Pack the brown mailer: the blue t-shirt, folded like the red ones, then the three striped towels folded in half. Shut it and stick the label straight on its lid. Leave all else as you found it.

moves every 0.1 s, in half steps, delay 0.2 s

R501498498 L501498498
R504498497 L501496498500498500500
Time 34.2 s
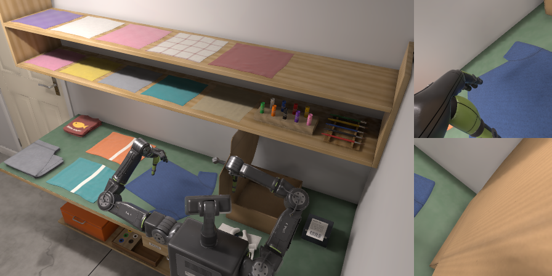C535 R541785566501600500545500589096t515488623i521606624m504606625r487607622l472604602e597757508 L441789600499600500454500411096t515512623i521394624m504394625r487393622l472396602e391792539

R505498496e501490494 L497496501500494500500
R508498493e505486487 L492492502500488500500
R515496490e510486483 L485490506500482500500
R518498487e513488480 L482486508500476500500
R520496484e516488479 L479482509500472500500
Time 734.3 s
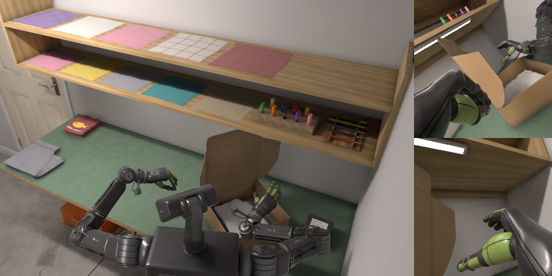C535 R570779548520521596566425503096t522492625i521604625m504605625r488606622l471604602e611772469 L464769539547587516418550473000t514458623i521449625m504449625r487449622l472447610e381779478

R502498501i500503499m500501500 L501498498
R504498505499500502500 L503498499
R507498513500498504500l500500501e502510492 L506498501501502498500
R511496522501496507500e501512489 L511498501
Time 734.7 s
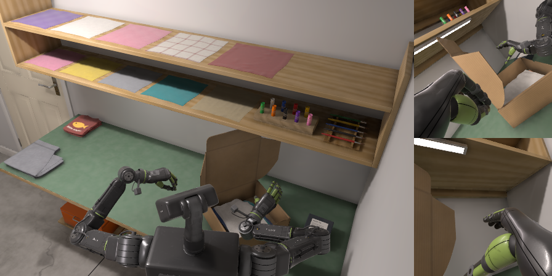C535 R570779548519521596566425503096t515487623i521606624m504606626r488607621l472604602e611771469 L464769539547587516418550473000t514458623i521449625m504449625r487449622l472447610e382779478

R513498530500494509500l500500501 L512498502501504498500
R516496537499494511500 L516496504501504498500
R519494540498494512500 L518496505500504496500
R519494540498494512500 L518496505500504496500
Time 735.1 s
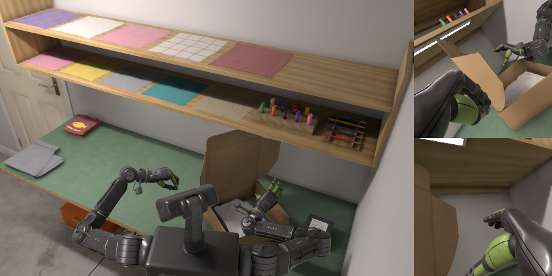C535 R573779555514523596571430506096t515487623i521606624m504606626r488607621l472603603e611772467 L467769540549586515418551476000t514458623i521449625m504449625r487449622l472447610e384780480

R520494538499494513500 L516498504502506497500
R520492538499494513500 L516498504501506498500
R517492539498494512500e501488507 L518496505499504497500
R517492539498494512500e500486509 L519496503500504496500
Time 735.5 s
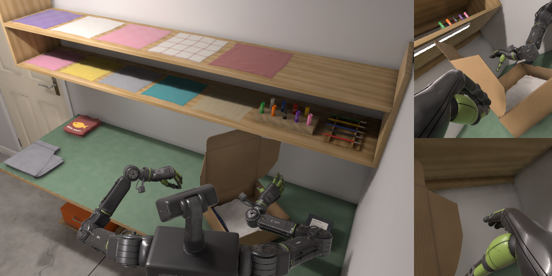C535 R577778564508525596577437510096t515488623i521606624m504606626r488607621l472604602e612771468 L471769542552585513418553479000t514458623i521449625m504449625r487449622l472447610e387782484

R518492537499494511500e501488507 L516496504502504497500
R518490537500494512500e499492506 L516496504502504497500
R518492537498492512500e500490504 L516498504502504497500
R518492537498490512500 L518498505500504496500i500502499
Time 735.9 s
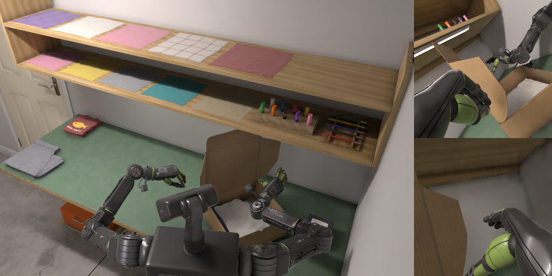C535 R580777573501527596582445515096t515488623i521606624m504606626r488607621l472604602e612769469 L475769544554583512419556482000t514458623i521449625m504449625r487449622l472447610e391783486

R523490538496488511500 L518498505499504497500
R523488540494486510500 L516496504501506498500
R524486543493486512500 L516496504502506497500
R525484546493484512500 L516496504502504497500
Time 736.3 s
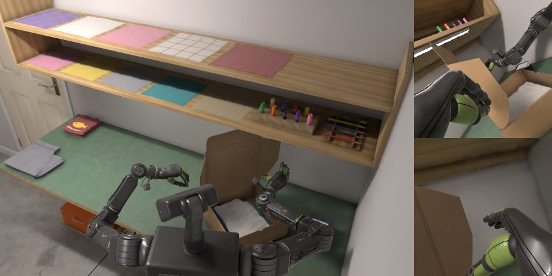C535 R584776583489529595585453524096t515488623i521606624m504606626r488607621l472604602e612766469 L478768545556582510420557485000t514458623i521448625m504449625r487449622l472447610e394784489

R524484543494484510500 L516498504502504497500
R523484540494484510500 L515498506500504496500
R519484536494484510500 L518498505500504496500
R516486529491484511500 L516496504502504497500
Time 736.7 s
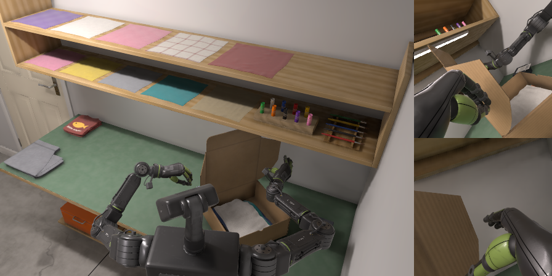C535 R589773593475532591585462536096t515488623i521606624m504606626r488607621l472604602e612763471 L482768547559580508421560488000t514458623i521448625m504449625r487449622l472447610e398785491

R509488521492484510500 L516496504502504497500
R502488513495482509500 L516496504501504498500
R495492509495482509500 L515498506499504497500
R486494508496482507500 L515498506500506496500
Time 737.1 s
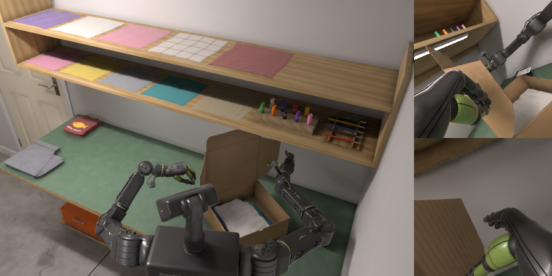C535 R591771598461534586582470549096t515488623i521606624m504606626r488607621l472604602e612760472 L486768548561579507422562491000t514458623i521448625m504449625r487449622l472447610e402785494

R479496509497482505500 L513498505
R478496511497484505500 L514496503502504497500
R480496507497486505500 L510496503
R485496503498490503500 L506496501501502498500
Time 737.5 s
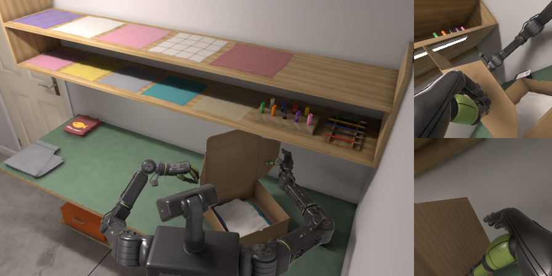C535 R587770600449534579576476560096t515488623i521606624m504606626r488607621l472604602e612758473 L490768550563577505423564494000t514458623i521448625m504449625r487449622l472447610e405786496

R493496501 L503498499
R496498500
R497498498 Li500503499
hold
